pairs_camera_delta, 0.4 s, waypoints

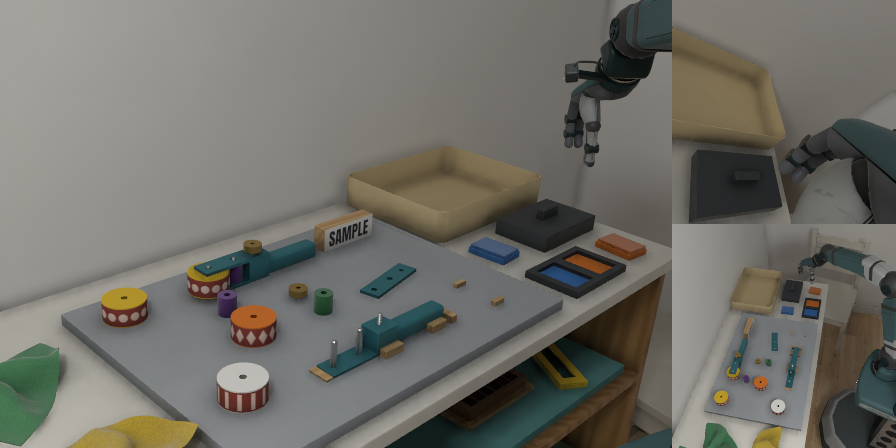R 391 -121 1297, -3 92 40, -3 -40 92, 75, tips 15 2 125, 21 91 126, 4 93 125. Camera 1400, 4 -92 -40

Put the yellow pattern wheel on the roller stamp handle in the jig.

position x=-97 y=+20 z=-34 rotation rx=+0.1 ry=-8.9 rz=-3.8 grip=-1 thumb thumb_x=+0 thumb_y=-2 thumb_z=-1 index index_x=+0 index_y=+2 index_z=+0 middle middle_x=+0 middle_y=-1 middle_z=+0
